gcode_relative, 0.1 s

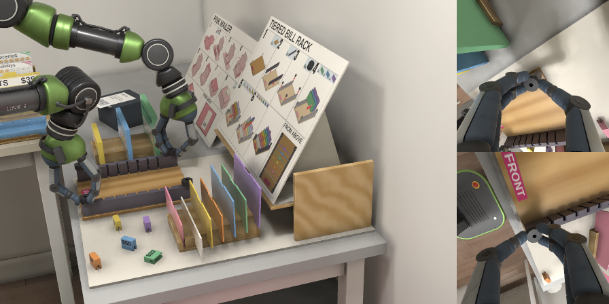R 386 -64 61, 22 -5 -97, 95 -21 22, 13, tips 0 -16 144, 12 14 146, -12 14 146. L 617 103 60, -17 14 -97, 75 -62 -23, 14, tips 0 17 144, 12 -14 147, -12 -16 146. Base. Camera 352 -1324 691, 25 88 -41, 95 -29 -5

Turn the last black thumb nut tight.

T1 G91 G1 X0.0 Y0.0 Z0.0 A-0.1 B-0.1 C-12.7 S0.4
T2 G91 G1 X-1.3 Y-0.6 Z-0.1 A0.1 B0.0 C-11.9 S0.3
